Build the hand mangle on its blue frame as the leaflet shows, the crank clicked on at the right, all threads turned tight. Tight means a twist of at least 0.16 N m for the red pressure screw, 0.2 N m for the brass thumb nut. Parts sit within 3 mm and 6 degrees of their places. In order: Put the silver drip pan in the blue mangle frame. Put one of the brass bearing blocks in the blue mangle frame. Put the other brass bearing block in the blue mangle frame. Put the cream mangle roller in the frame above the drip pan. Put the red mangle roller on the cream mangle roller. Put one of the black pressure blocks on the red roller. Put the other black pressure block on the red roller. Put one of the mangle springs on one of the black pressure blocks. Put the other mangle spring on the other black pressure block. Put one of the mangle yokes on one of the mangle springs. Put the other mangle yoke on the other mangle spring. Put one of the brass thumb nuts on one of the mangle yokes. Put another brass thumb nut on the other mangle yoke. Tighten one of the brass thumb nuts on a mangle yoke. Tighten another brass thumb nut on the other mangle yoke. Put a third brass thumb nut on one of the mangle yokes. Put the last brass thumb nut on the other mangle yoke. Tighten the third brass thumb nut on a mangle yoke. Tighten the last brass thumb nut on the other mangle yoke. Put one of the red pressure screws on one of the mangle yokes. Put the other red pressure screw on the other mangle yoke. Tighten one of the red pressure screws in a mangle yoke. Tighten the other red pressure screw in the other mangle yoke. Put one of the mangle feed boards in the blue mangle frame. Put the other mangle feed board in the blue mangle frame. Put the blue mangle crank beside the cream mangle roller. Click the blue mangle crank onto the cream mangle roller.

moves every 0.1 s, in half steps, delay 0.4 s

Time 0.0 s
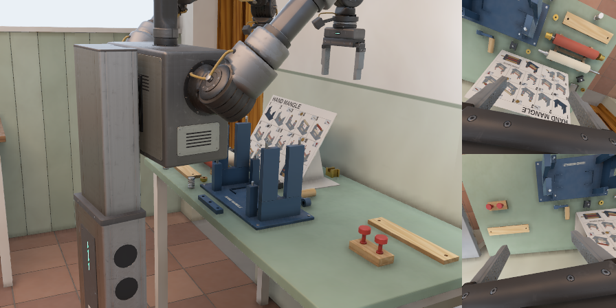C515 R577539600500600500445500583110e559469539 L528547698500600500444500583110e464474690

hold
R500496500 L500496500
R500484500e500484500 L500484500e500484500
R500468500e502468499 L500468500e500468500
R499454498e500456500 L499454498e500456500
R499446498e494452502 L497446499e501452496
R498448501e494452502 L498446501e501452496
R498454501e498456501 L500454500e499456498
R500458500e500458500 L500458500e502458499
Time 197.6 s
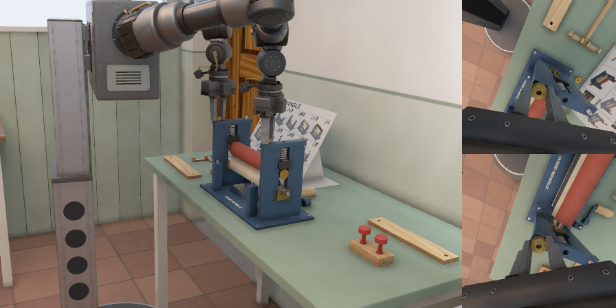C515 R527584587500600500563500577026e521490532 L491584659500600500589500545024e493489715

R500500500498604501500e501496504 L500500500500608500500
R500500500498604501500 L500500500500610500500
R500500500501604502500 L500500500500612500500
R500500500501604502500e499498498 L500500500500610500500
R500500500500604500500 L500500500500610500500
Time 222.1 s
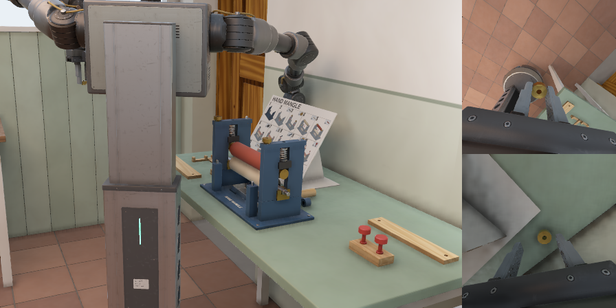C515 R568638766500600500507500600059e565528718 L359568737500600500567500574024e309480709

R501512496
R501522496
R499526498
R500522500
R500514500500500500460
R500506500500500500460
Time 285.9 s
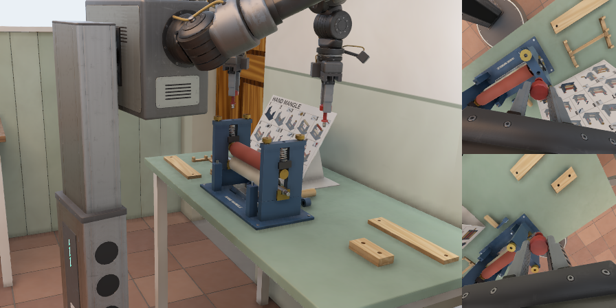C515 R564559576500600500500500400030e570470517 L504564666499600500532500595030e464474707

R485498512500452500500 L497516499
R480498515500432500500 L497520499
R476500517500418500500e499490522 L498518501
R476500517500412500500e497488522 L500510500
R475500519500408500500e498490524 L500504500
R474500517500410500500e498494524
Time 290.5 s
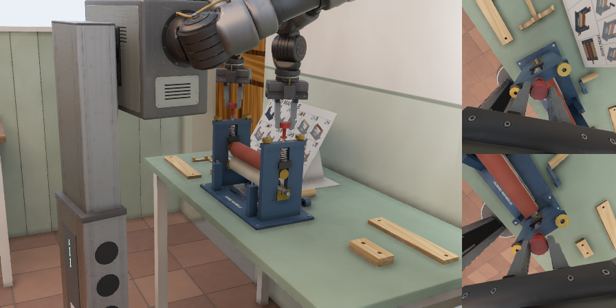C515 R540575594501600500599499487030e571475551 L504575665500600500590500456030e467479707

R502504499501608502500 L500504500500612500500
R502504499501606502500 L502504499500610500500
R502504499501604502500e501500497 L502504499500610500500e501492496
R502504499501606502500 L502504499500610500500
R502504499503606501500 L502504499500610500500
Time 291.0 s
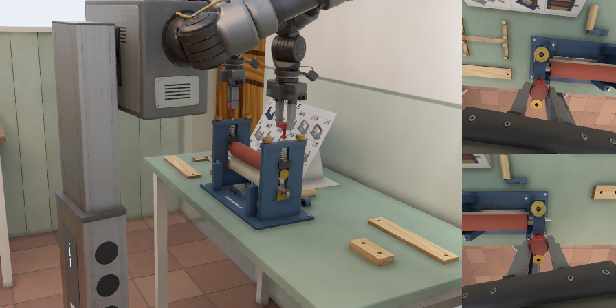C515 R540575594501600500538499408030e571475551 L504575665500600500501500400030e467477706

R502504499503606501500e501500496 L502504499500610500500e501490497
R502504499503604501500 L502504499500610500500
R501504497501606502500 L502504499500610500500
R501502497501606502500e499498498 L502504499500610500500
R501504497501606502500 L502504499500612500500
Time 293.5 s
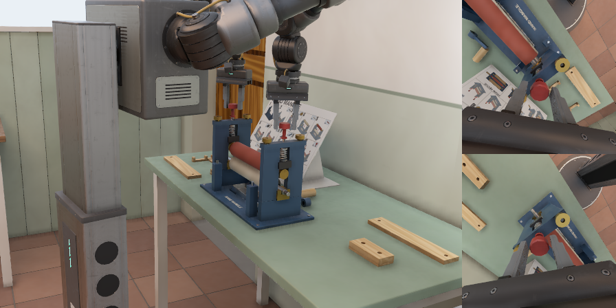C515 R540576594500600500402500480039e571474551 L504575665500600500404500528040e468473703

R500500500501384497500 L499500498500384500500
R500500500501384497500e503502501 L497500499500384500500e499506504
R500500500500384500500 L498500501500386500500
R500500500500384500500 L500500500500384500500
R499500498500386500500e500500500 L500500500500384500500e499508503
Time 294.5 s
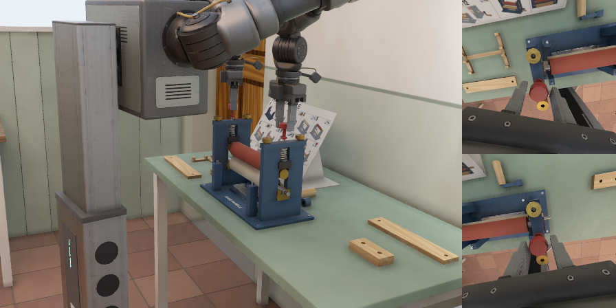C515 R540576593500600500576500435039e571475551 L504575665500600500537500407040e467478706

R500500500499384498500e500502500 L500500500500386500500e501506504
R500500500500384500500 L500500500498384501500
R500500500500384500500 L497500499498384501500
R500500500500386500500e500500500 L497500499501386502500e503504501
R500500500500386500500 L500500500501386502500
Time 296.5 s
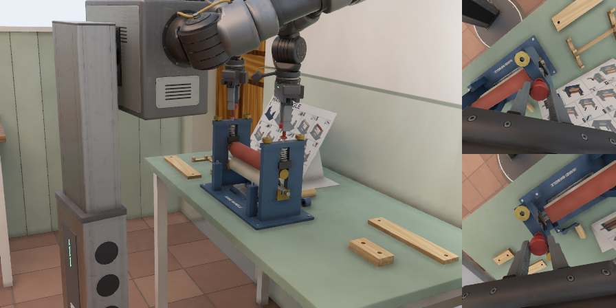C515 R540576594501600500519500598030e572477551 L504575665500600499562500578031e467483708

R500500500501614502500e497496499 L501500502499614498500e499488496
R500500500501616502500 L501500502499614498500
R500500500501616502500 L501500502499616498500
R500500500501614502500e497496499 L501500502499616498500
R500500500499614503500 L503500501499616498500
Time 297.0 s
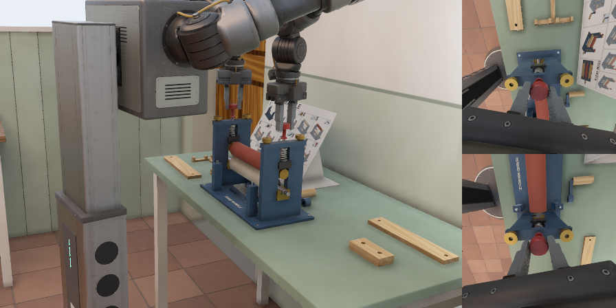C515 R540576594500600500591499542030e572476551 L504576665500600500600500495031e467481707

R500500500499616503500 L503500501499614498500e498488494
R500500500501616502500 L502500499499616498500
R500500500501616502500 L502500499499616498500
R500500500501616502500e499496498 L502500499499616498500
R500500500501616502500 L502500499499616498500
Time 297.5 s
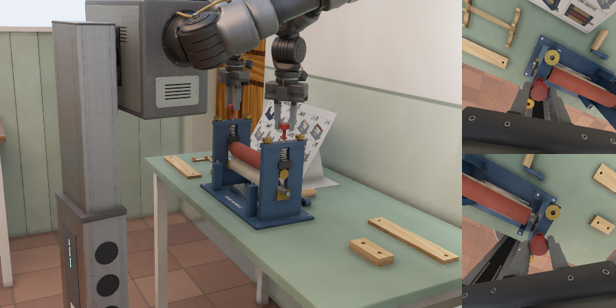C515 R540576594501600500574499433030e572476551 L504576665499600500535500406031e468479706

R502500499501616502500 L502500499497616499500e497490497
R502500499503614501500 L502500499497614499500
R502500499503616501500e499496496 L502500499499616498500
R502500499503614501500 L501500497500616500500
R502500499500616500500 L501500497500616500500
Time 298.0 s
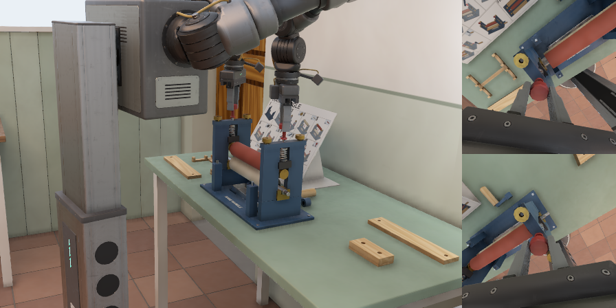C515 R540576594501600500478500402030e571475552 L504576665500600500435500424031e468476705

R502500499500616500500e497496499 L501500497500616500500e500490494
R502500499500616500500 L501500497500616500500
R502500499500614500500 L501500497500616500500
R501500497500608500510e499496498 L499500498500608500510e500490494
R499500498500572500509 L499500498500570500509
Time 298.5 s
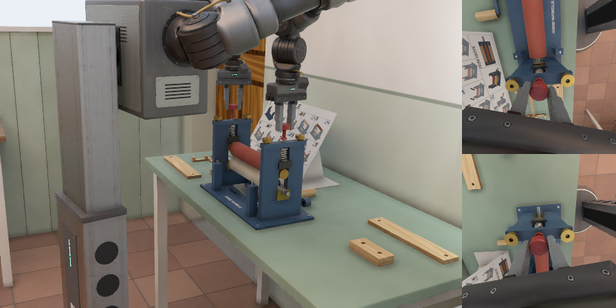C515 R540576594500600500404500471030e571475552 L504576665500600500402500519031e468474704

R499500498500528500500 L499500498500528500500
R500500500
hold
hold
hold
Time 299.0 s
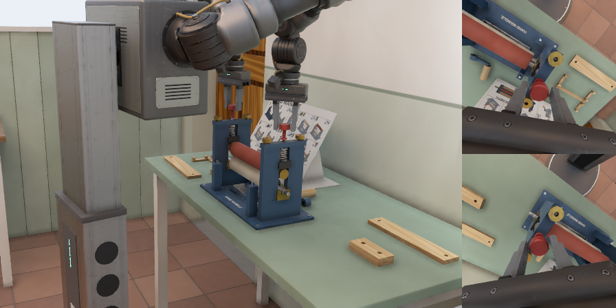C515 R540577594501600500406501533039e571474552 L504576665500600500432500573040e468473702

hold
hold
R500500500502454499500 L500500500500454500500
R500500500502406499500e501500497 L500500500500406500500
R500500500500386500500 L500500500500386500500
R500498500499386498500 L500500500500386500500e499506504
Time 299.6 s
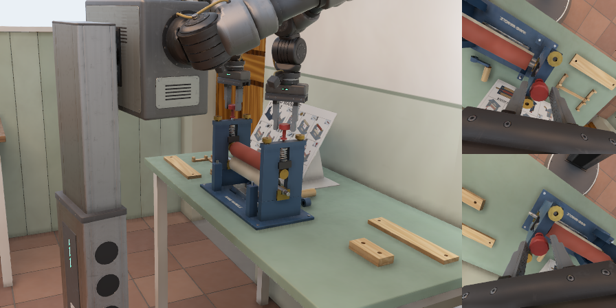C515 R540577594500600500406500533039e571474552 L504576665500600500432500573040e468473702

R500500500499386498500 L500500500500386500500
R500498500499384498500e502500499 L500498500500384500500
R500500500500386500500 L500500500500384500500
R500500500500384500500e500500500 L500500500500384500500e499506504
R500500500500382500500 L500500500500384500500
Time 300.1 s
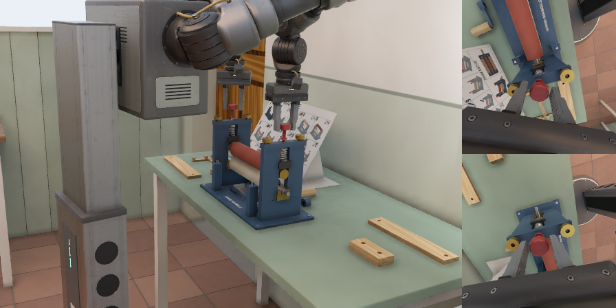C515 R540577594501600500419501441039e571475551 L504576665500600500401500486040e468475704

R500498500500386500500 L500500500500386500500
R497500499502386499500e500500500 L500500500500384500500e499508504
R500500500501384497500 L500500500500384500500
R500500500499384498500 L500500500500386500500
R500500500500384500500 L498500501500384500500e499506503
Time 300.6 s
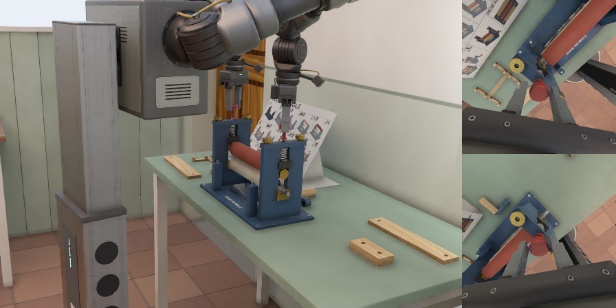C515 R540576594500600500521500402039e572476551 L504576665500600500473500404040e467477705

R500500500500386500500 L500500500500384500500
R499500498500384500500e500498500 L499500498500384500500
R499500498500384500500 L499500498500386500500
R500500500501384497500 L498500501500384500500
R500500500501384497500e500502500 L500500500500384500500e499506503
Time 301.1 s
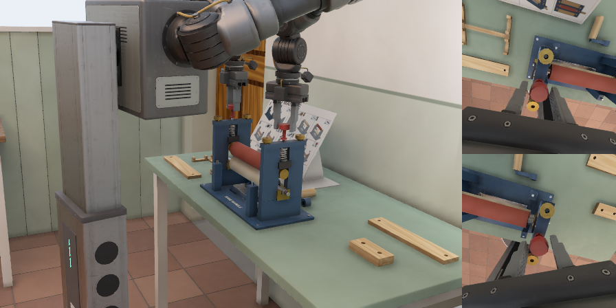C515 R540576594500600500596500470039e572477551 L504576665500600500571500429040e467479706

R498500501500384500500 L500500500498384501500
R500498500500386500500 L500500500498384501500
R500500500500386500500e500500500 L500500500500384500500e501504502
R500500500500384500500 L500500500501386502500
R500500500499384498500 L499498498501386502500
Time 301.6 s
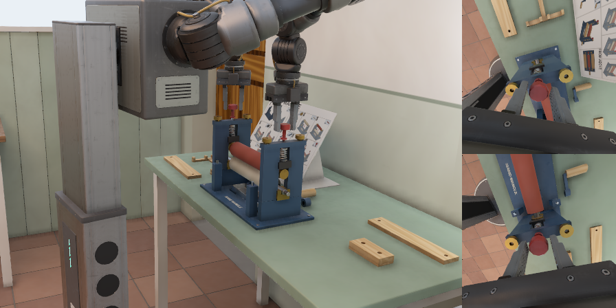C515 R540577594500600500579499561039e572477551 L504576665501600500599500517040e467482708

R500500500499384498500e501502502 L499500498500384500500
R500500500500392500479 L500500500500392500479
R500500500500432500500 L500500500498432501500
Le498496501
R500500500500500500500 L498500501500500500500
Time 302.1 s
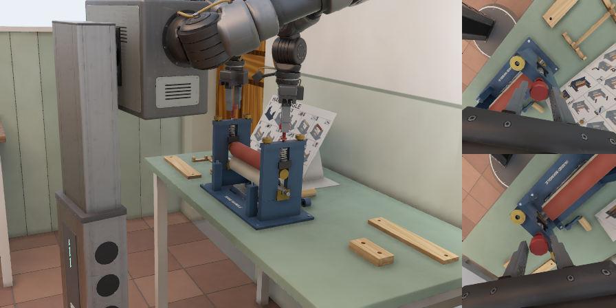C515 R540577594501600500476500597039e572478551 L504576665500600500524500597040e468484708

R499500498500512500500 L498500501500512500500
R499500498500548500500 L498500501500548500500
R499500498500586500500e498494501 L498500501500586500500
R499500498500606500500 L498500501500606500500
R499500498501614502500 L498500501500614500500
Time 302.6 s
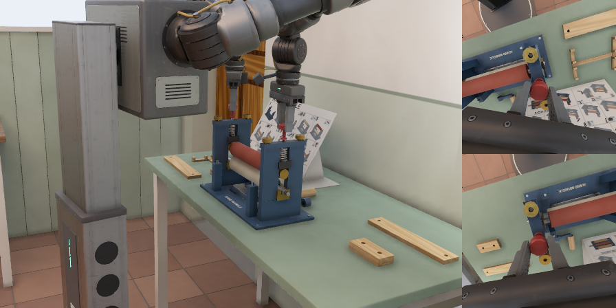C515 R540577594500600500464500593030e573478551 L504576665500600500512500599030e467484709

R500500500501616502500e497496499 L498500501500616500500e499490496
R500500500501616502500 L498500501499618498500
R500500500500616500500 L501500502499616498500
R500500500501616502500e498496501 L501500502502616499500e500488494
R500500500501614502500 L501500502502616499500
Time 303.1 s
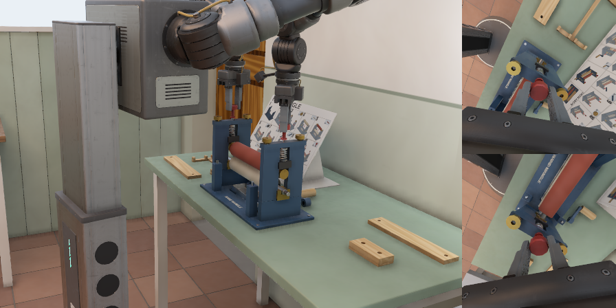C515 R540577594500600500549500587030e572477551 L504576665500600500584500554030e468483708

R500500500501614502500 L501500502501616497500
R500500500499616503500 L501500502499616498500e499492496
R500500500499616503500 L503500501499616498500
R500500500501616502500e497494499 L503500501499616498500
R500500500501616502500 L503500501499614498500
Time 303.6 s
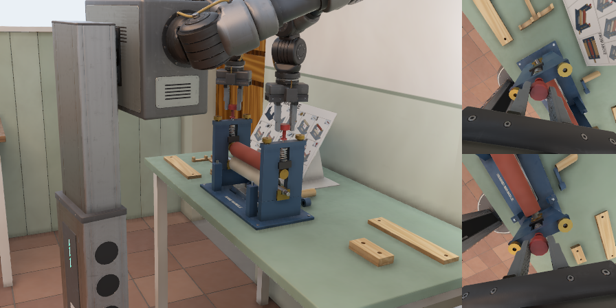C515 R540577594501600501600499501030e572477551 L504576665500600500588500453030e467481707

R500500500501616502500 L503500501499616498500e498488494
R502500499501616502500 L502500499499618498500
R502500499501616502500e499496496 L502500499499616498500
R502500499501616502500 L502500499499616498500
R502500499503616501500 L502500499499616498500e500490494
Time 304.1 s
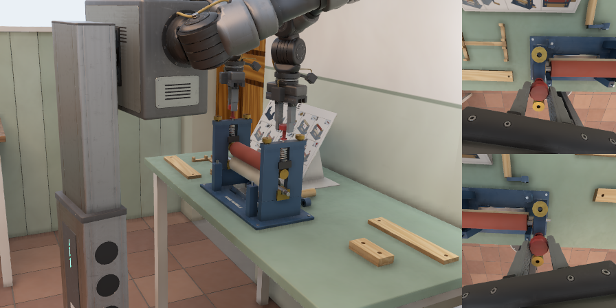C515 R540577594501600500541499409030e572476552 L504576665500600500493500400030e468478706

R502500499503616501500 L502500499500616500500
R502500499501614502500 L501500497500614500500
R502500499500614500500e498494501 L501500497500614500500
R502500499500616500500 L501500497500616500500
R501500497500618500500 L501500497500616500500e500490494
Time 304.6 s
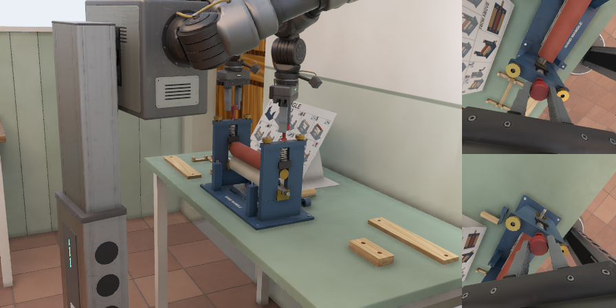C515 R540577594500600500441500420030e571476552 L504576665500600500409500457030e468476704

R501500497500616500500 L501500497500616500500
R501500497501608502510e497494499 L499500498500608500510
R501500497500570500500 L499500498500572500500
R499500498500528500500 L499500498500528500500
hold
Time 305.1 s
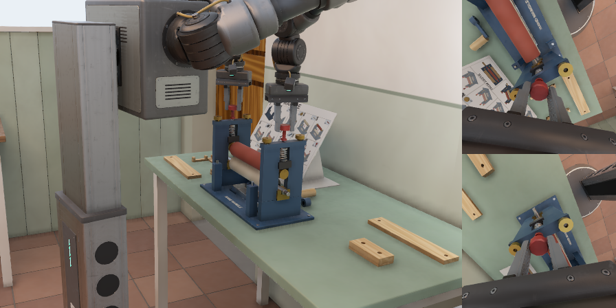C515 R540577594500600500400500502030e571475552 L504577665500600500413500549030e468474703

hold
hold
hold
hold
hold
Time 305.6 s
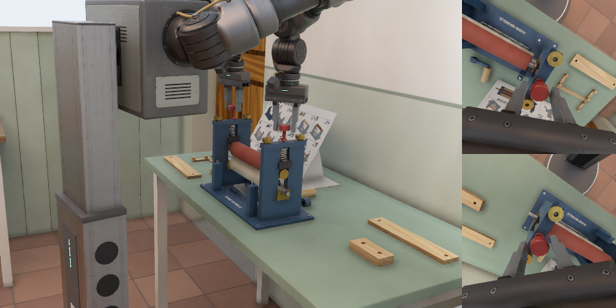C515 R540577594500600500406500533040e571474552 L504577665500600500433500574040e468473703

R500500500500452500500 L500500500500454500500
R500500500500406500500 L500500500500406500500e499504503
R500500500500388500500 L500500500500386500500
R500498500501384497500 L500500500500384500500
R500498500501384497500e500498500 L500500500500386500500e499508504
R500500500500384500500 L499500498500384500500
R500500500500386500500 L498500501500386500500
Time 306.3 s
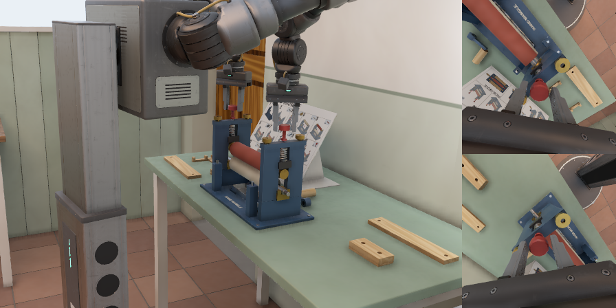C515 R540577594500600500405500470040e571475552 L504577665500600500402500519040e468474703

R500500500499384498500e500500500 L500500500500384500500e500506506
R500500500499384498500 L500500500500384500500
R500500500500384500500e500500500 L500500500500384500500
R499500498500384500500 L498500501500384500500
R499500498502384499500 L500500500500384500500e499506504
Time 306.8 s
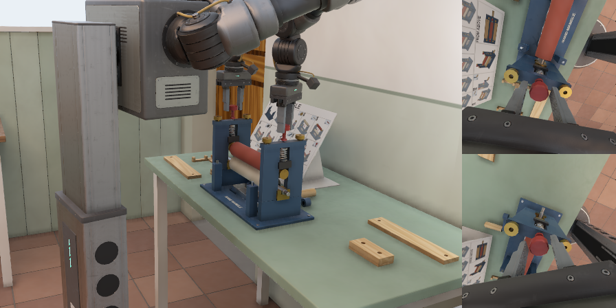C515 R540577594500600500479500402040e572476551 L504577665500600500435500424040e468477705

R500500500502384499500 L499500498500384500500
R500500500499384498500e501500502 L499500498500384500500
R500500500499384498500 L500500500500384500500
R500500500499384498500e498498501 L500500500500386500500e501506504
R500500500500384500500 L500500500500384500500
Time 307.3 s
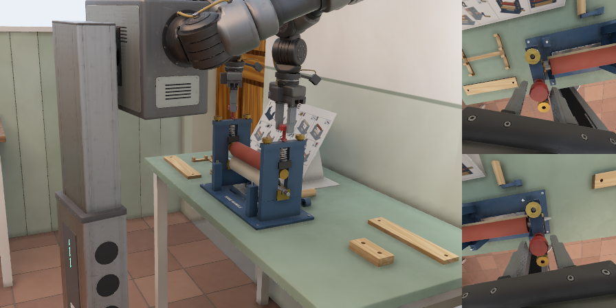C515 R540577594500600501568500426040e572477551 L504577665500600500525500403040e468479706

R500500500500384500500 L500498500500384500500
R500500500500386500500e502502499 L500498500500384500500e499504503
R500500500500384500500 L500500500498384501500
R498498501500384500500 L498502501498384501500
R498498501502386499500e499500498 L498500501500386500500e501506502
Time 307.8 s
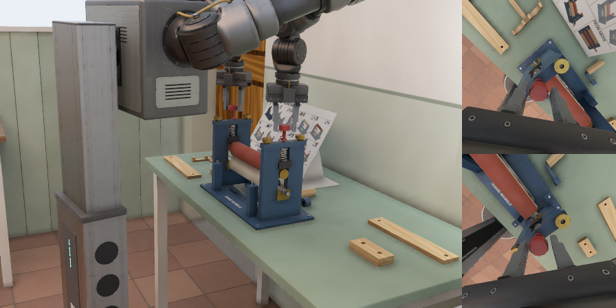C515 R540577594500600500594500533040e572478551 L504577665501600500599499484040e468481707

R500500500502384499500 L500500500501386502500
R499500498499384498500 L501498497500386500500
R500500500499384498500e501500502 L501500497500384500500e501506502
R500500500500394500478 L498500501500392500478
R500500500500434500500 L498500501498432501500
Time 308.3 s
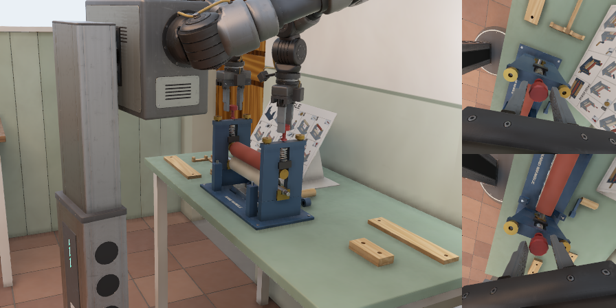C515 R540577594500600501517499599040e573478551 L504577665500600500562500578040e468483708

hold
L500500500500500500500
R500500500500512500500 L500500500500512500500
R500500500500548500500 L500500500500546500500
R500500500500586500500e497494503 L500500500500584500500
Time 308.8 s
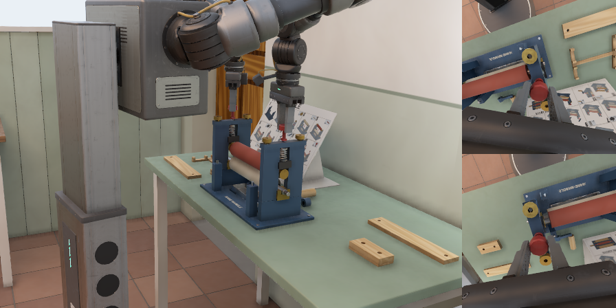C515 R540577594500600500458500591030e573479551 L504577665500600500506500600030e467485709

R500500500500606500500 L500500500500608500500e502488493
R500500500500612500500 L500500500500614500500
R500500500501614502500 L500500500500616500500
R500500500501616502500e498496501 L500500500500616500500
R500500500501616502500 L500500500500614500500
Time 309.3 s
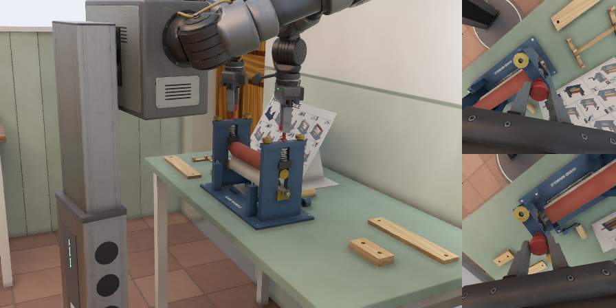C515 R540577594501600500509500600030e572478551 L504577665500600500555500583030e467484708

R500500500501616502500 L500500500499614498500e500488494
R500500500501616502500 L500500500499616498500
R500500500501616502500e496496501 L500500500499616498500
R500500500499616503500 L500500500499616498500
R500500500501616502500 L500500500499616498500
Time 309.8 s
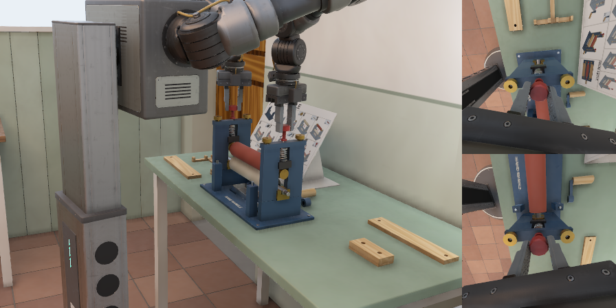C515 R540577594501600500595499532030e572477551 L504577665500600500599500483030e468482707

R500500500501614502500e501498497 L500500500499616498500e498490494
R500500500501616502500 L500500500499616498500
R500500500501616502500 L500500500499616498500
R500500500501616502500e501498496 L500500500499616498500
R502500499501614502500 L500500500499614498500e498488494
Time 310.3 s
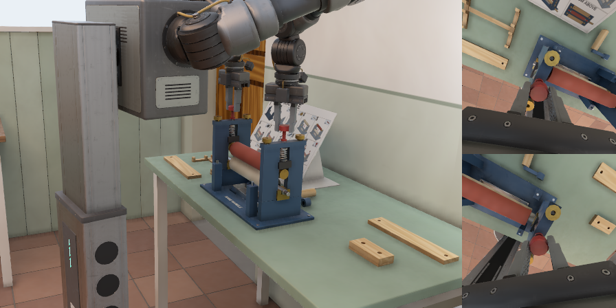C515 R540577594501600500575499433030e572477552 L504577665500600500533500406030e468479706

R502500499503616501500 L500500500500616500500
R502500499503616501500 L500500500500616500500
R502500499501616502500e497496499 L500500500500616500500
R502500499500616500500 L500500500500616500500
R502500499500616500500 L500500500500616500500e500490494
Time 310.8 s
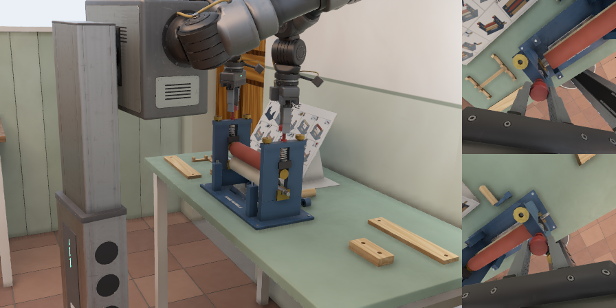C515 R540577594500600500489500401030e572476552 L504577665500600500443500418030e468477705

R502500499500616500500 L500500500500614500500
R502500499500616500500e498496501 L500500500500616500500
R502500499500616500500 L500500500500616500500
R501500497500606500510 L500500500500606500510e502490493
R499500498500570500500 L500500500500570500500
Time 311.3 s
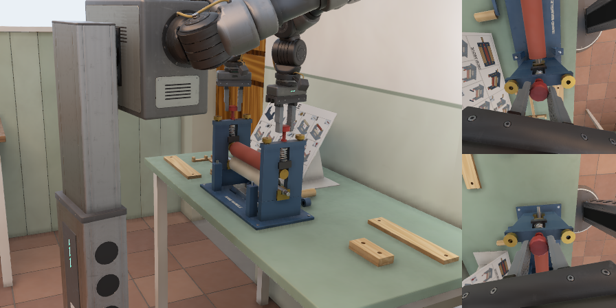C515 R540578594500600500404500471030e571476552 L504577665500600500402500520030e468475704

R499500498500528500500 L502500499500528500500
R500500500 L502500499500506500500
hold
R500500500
hold
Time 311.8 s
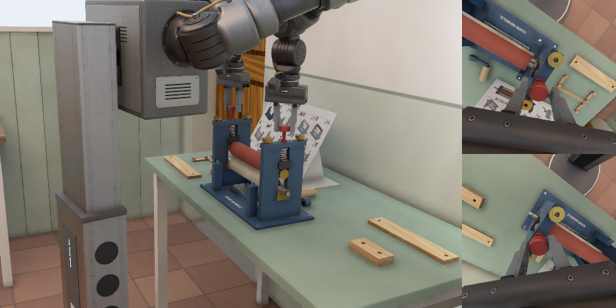C515 R540578594501600500406501533040e571476552 L504577665500600500432500574040e468474703

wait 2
R500500500500454500500e499498498 L500500500500454500500
R500500500500406500500 L500500500500406500500
R500500500500386500500e501500497 L500500500500386500500
R500500500500386500500 L498500501500386500500
R500500500499384498500 L497500499500384500500e499504504
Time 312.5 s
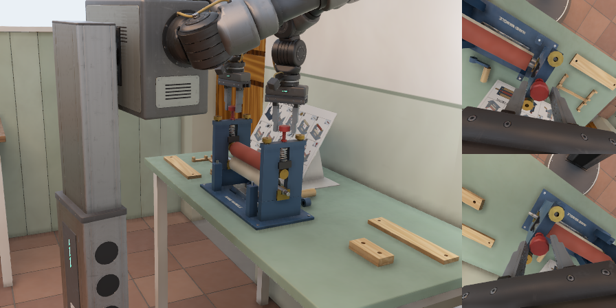C515 R540578594500600500402500521040e571476552 L504577665500600500424500565040e468474703

R498500501499384498500 L499500498500384500500
R497500499500384500500e500500500 L500498500500384500500
R499500498500386500500 L500500500500384500500
R500498500502384499500 L500500500500384500500e499506504
R500500500502384499500 L500500500500384500500
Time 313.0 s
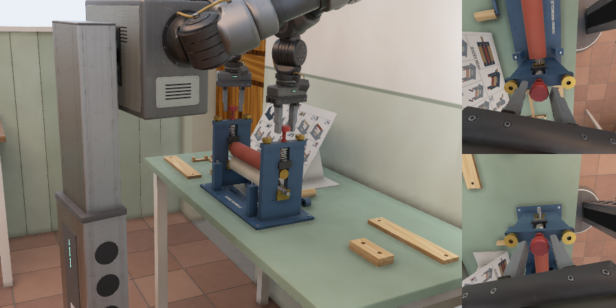C515 R540578594501600500441500419040e572476552 L504577665500600500410500457040e468476704

R500500500500384500500e500500500 L500500500500384500500
R500500500499384498500 L500500500500384500500
R501498502499384498500 L500500500500384500500e501506502
R498500501500384500500 L498500501500386500500
R500500500500386500500e501502497 L499500498500386500500
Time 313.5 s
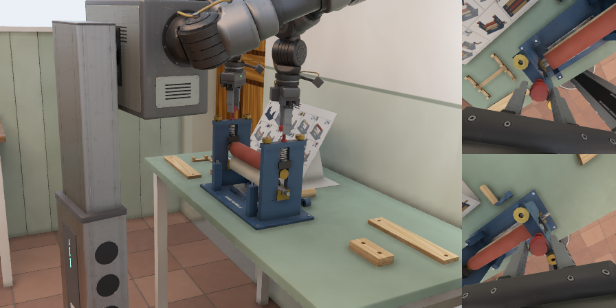C515 R540578593500600500532500405040e572477551 L504577665500600500483500401040e468479706

R501500497502384499500 L499500498500384500500
R500500500502384499500 L500500500500384500500e501506502
R500500500499384498500 L500500500500384500500
R500500500499386498500e499498504 L500498500500384500500
R498500501500384500500 L500500500498384501500
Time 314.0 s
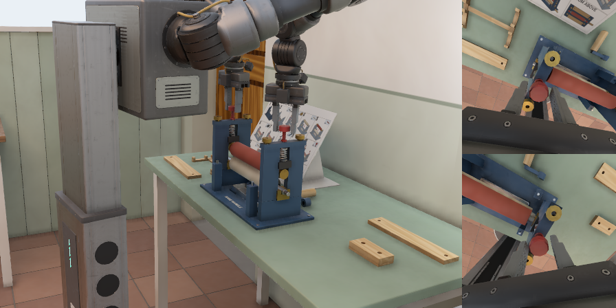C515 R540578593500600500600500492040e572478551 L504577665500600500584500445040e468481707

R498498501500384500500 L500500500498384501500
R500500500500386500500e499500498 L498500501500386500500e499506503
R500500500500386500500 L500498500500386500500
R500500500500384500500 L499500498500386500500
R500500500500384500500e502502499 L500500500498384501500e501506502
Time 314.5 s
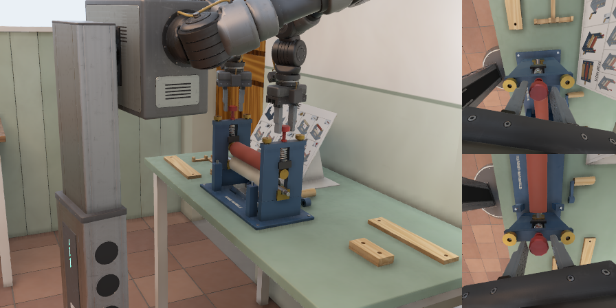C515 R540578594500600500556500583040e573479551 L504577665500600500589500546040e468484708

R500500500499392498478 L500500500498392501478
R500500500499432498500 L500500500500432500500
R497500499500476500500
R499500498500500500500 L500500500500500500500
R499500498500512500500 L500500500500510500500
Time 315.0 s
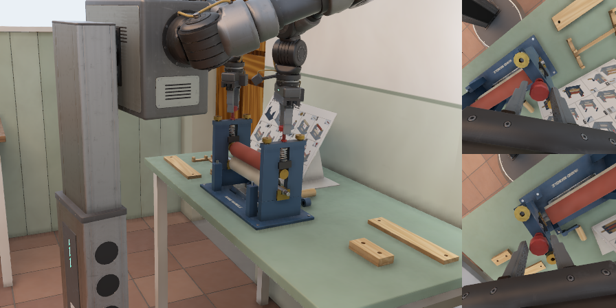C515 R540578594500600500467500594035e573479551 L504577665501600500516500599040e468485709

R499500498500542500500 L500500500500540500500
R499500498500576500500e498496501 L500500500500572500500
R499500498501596502500 L500500500500590500500
R499500498501602502500 L500500500500594500500e500488494
R500500500501604502500 L500500500500598500500
